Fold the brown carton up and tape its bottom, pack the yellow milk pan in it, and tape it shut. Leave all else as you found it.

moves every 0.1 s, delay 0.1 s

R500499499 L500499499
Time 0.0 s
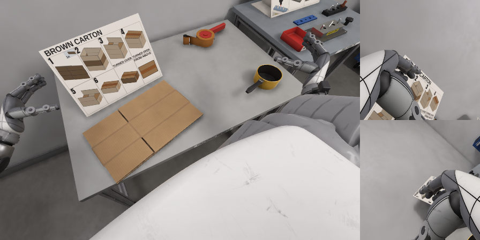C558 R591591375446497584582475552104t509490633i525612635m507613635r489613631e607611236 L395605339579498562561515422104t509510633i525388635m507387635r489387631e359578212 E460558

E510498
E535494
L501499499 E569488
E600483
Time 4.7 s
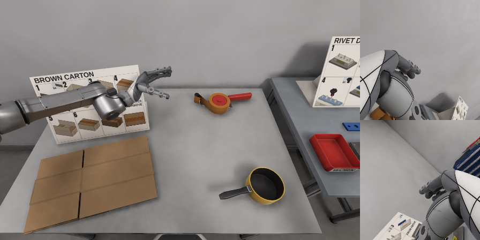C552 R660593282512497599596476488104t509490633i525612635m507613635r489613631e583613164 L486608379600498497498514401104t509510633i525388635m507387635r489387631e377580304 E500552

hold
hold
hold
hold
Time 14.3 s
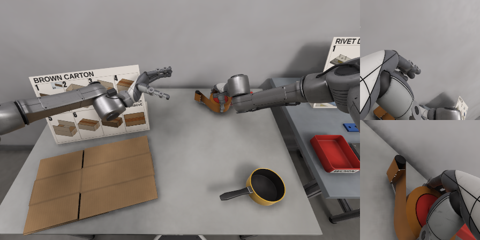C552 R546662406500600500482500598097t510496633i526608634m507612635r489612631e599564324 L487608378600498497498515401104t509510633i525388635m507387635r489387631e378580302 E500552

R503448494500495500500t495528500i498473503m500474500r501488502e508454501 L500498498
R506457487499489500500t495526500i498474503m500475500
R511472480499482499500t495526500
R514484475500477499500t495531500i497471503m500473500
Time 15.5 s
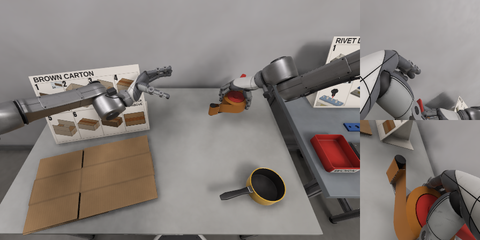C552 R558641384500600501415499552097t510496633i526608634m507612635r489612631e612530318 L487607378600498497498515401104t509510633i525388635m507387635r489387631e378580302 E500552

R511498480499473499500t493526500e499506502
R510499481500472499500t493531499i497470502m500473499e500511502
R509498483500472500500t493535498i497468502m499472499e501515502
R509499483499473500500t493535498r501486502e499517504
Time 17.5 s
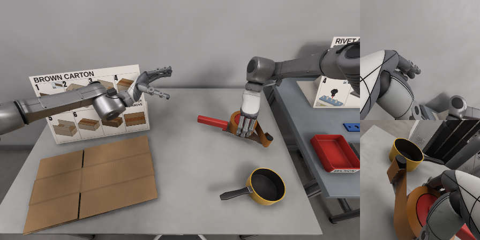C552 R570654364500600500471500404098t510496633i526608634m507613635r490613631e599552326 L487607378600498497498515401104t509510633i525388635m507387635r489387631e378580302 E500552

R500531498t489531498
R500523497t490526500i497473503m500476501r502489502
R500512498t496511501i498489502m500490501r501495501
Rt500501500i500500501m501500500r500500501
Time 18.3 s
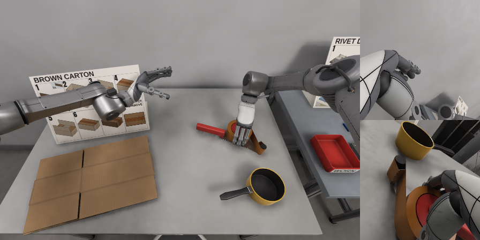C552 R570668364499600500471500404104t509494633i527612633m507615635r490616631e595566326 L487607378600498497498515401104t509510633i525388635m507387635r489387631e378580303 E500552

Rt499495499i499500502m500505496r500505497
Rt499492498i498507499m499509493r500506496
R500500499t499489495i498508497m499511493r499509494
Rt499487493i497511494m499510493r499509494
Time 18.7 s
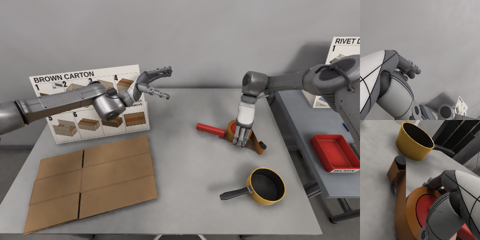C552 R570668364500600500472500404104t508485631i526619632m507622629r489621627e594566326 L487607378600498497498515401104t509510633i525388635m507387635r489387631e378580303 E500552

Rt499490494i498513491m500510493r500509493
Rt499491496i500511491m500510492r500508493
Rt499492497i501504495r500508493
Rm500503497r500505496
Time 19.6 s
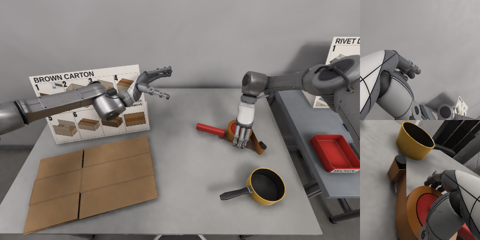C552 R570668364500600500471500404104t506470624i525631622m507634620r489634617e594566326 L487607378600498497498515401104t509510633i525388635m507387635r489387631e378580303 E500552

Rr500499501
Rm500499501
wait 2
R500498498
hold
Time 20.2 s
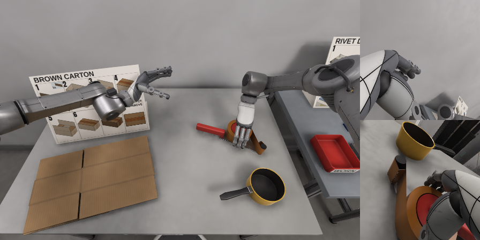C552 R570668364500600500471500404104t506470624i525631622m506631623r489632619e594566326 L487607378600498497498515401104t509510633i525388635m507387635r489387631e378580303 E500552

hold
hold
R500477499
R500456499500502500500
R500450499499509501500
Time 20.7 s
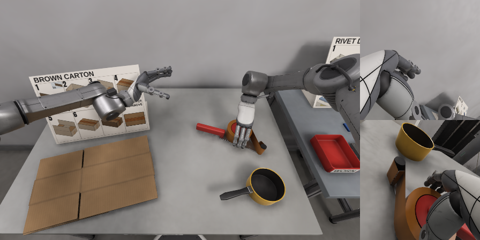C552 R570665363500600500471500404104t506470624i525631622m506631623r489632619e596563326 L487607378600498497498515401104t509510633i525388635m507387635r489387631e378580302 E500552

R500458498497517502500e515477496
R501465500496524503500
R501470500495529503500
R501472499495531504500
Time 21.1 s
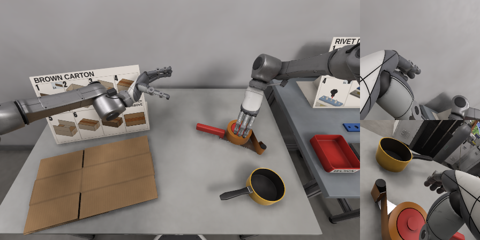C552 R570647364498600497451497413104t506470624i525631622m506631623r489632619e604550324 L487607378600498497498515401104t509510633i525388635m507387635r489387631e378580303 E500552

R502472499496531505500
R502471499497531505500
R501471499497532505500
R501471499498532506500
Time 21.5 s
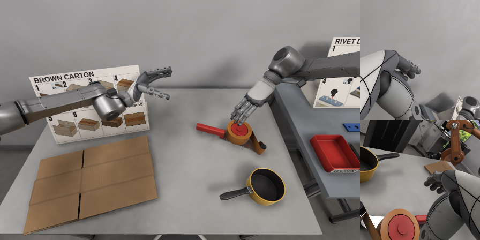C552 R570636364491599493419489443104t506470624i525631622m506631623r489632619e617545316 L487607378600498497498515401104t509510633i525388635m507387635r489387631e378580303 E500552

R501472498498531506500
R501472498499531506500e528484469
R501472498500531506500
R501471498501532507500
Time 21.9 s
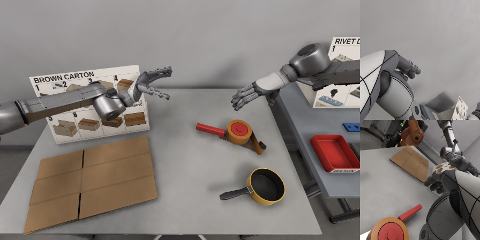C552 R569626364483598496404482479104t506470624i525631622m506631623r489632619e630538303 L487607378600498497498515401104t509510633i525388635m507387635r489387631e378580303 E500552

R501471497501532507500
R501471497502531506500
R500472497503531506500
R499472497503531506500
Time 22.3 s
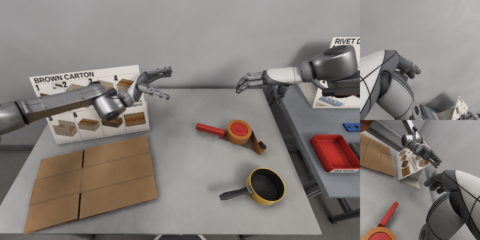C552 R570613364474596508408473528104t506470624i525631622m506631623r489632619e641532287 L487607378600498497498515401104t509510633i525388635m507387635r489387631e378580303 E500552

R499474497503529505500
R499482497502519503500
hold
hold
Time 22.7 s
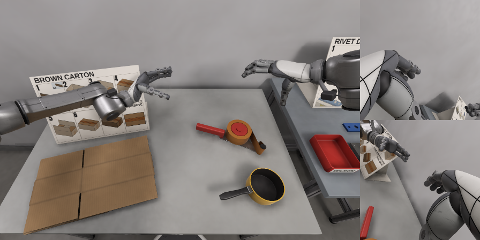C552 R570603364474594521427467560104t506470624i525631622m506631623r489632619e647530274 L487607378600498497498515401104t509510633i525388635m507387635r489387631e378581303 E500552

R500500500501500500500
hold
hold
hold
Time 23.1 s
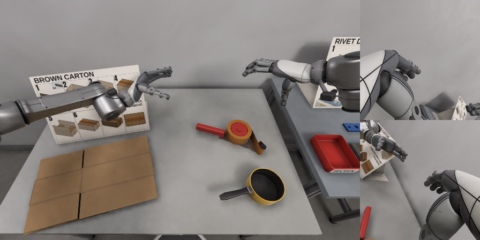C552 R570603364474594522428466560104t506470624i525631622m506631623r489632619e647530273 L487608378600498497498515401104t509510633i525388635m507387635r489387631e378580303 E500552

hold
R498499499 L499499499
L498499499
hold
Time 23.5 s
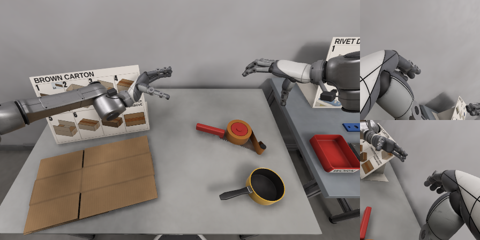C552 R569603364474594522428466560104t506470624i525631622m506631623r489632619e647530273 L487607378600498497498515401104t509510633i525388635m507387635r489387631e378580303 E500552

L499499498
R499499499
hold
B497501502
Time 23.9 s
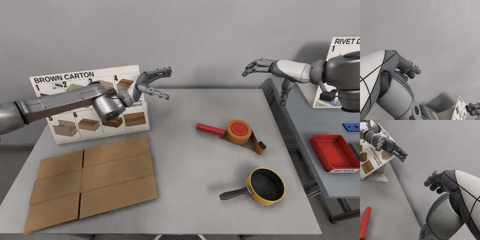C552 R569603364474594522428466560104t506470624i525631622m506631623r489632619e647530273 L487607378600498497498515401104t509510633i525388635m507387635r489387631e378580303 E500552

B489506507
B477512515
B465517523
B455521530
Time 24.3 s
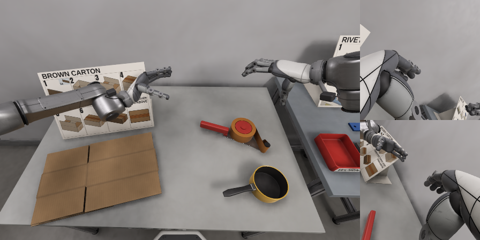C552 R569604363473594521428466560104t506470624i525631622m506631623r489632619e647530271 L486608377600498497498514401104t509510633i525388635m507387635r489387631e378580303 E500552

B448525534
B444528537
B442528538
B444526537
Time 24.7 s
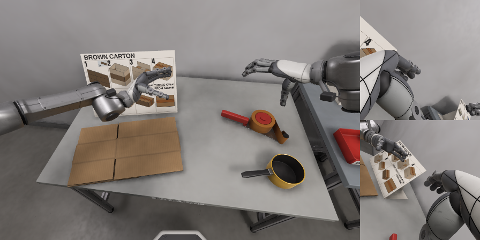C552 R569603363474594522428466560104t506470624i525631622m506631623r489632619e647530273 L486607378600498497498515401104t509510633i525388635m507387635r489387631e378580303 E500552

B449524534
B456521529
B466517522
B479511514
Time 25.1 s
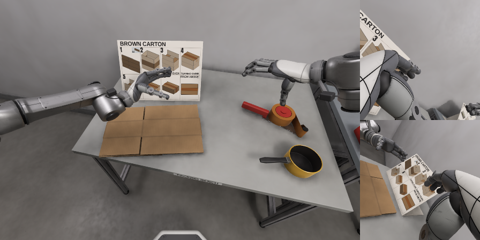C551 R570603364474594522428466560104t506470624i525631622m506631623r489632619e649531275 L487607379600498497498515401104t509510633i525388635m507387635r489387631e381580307 E500552

B491505507
hold
hold
hold
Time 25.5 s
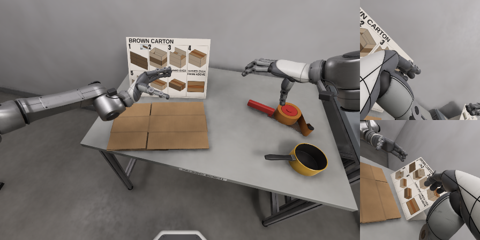C551 R570603365474594522428466560104t506470624i525631622m506631623r489632619e647531274 L487608379600498498498514401104t509510633i525388635m507387635r489387631e379580304 E500552

hold
hold
hold
hold
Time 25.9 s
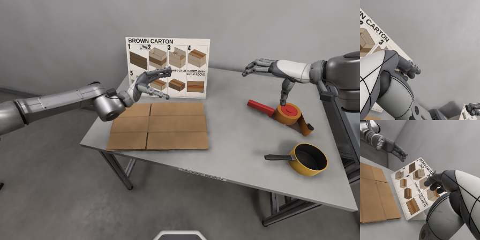C551 R569603364474594522428466560104t506470624i525631622m506631623r489632619e647530273 L487607378600498497498515401104t509510633i525388635m507387635r489387631e378580303 E500552

hold
hold
R499498498
Rt500504502i500502500
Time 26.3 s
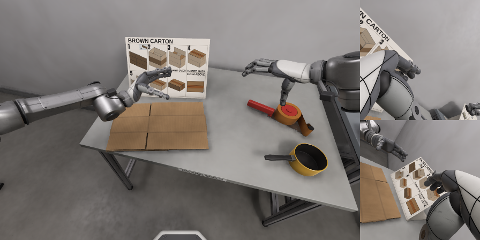C552 R569603364474594522428466560104t506470624i525631622m506631623r489632619e647530273 L487607378600498497498515401104t509510633i525388635m507387635r489387631e378580303 E500552

Rt503528511i501507496m500506500r499502499
Rt510569513i502515491m499517498r498508497
Rt517603495i503518486m499528491r495517492
Rt520604469i503512490m498525489r494518491
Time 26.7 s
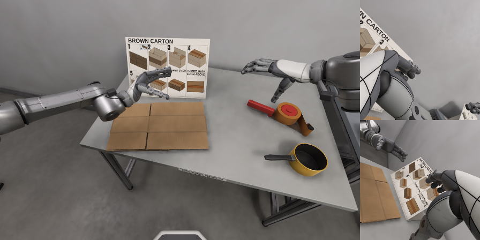C552 R569603364474594522428466560104t510498635i526639618m506639623r488635618e647530273 L487607378600498497498515401104t509510633i525388635m507387635r489387631e378580303 E500552

Rt513564470i502508492m499513492r494515490
Rt507529480m499504497r497508494
Ri499499502m500499501
Rt499496499i493475521m499480514r500492507
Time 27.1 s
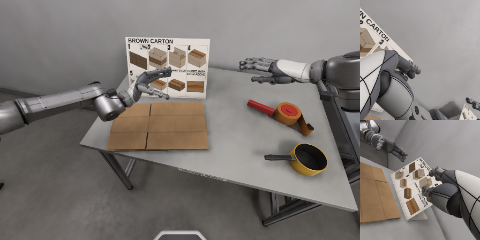C552 R569603364474594522428466560045t528597609i529653606m505663612r481656606e647530273 L487607378600498497498515401104t509510633i525388635m507387635r489387631e378580303 E500552

Rt497480496i489440532m499422520r502450525
Rt495460486i492412524m501392484r506403505
Rt495456481i498424507m503413453r507403463
Rt496469484i502455497m503462451r506441445
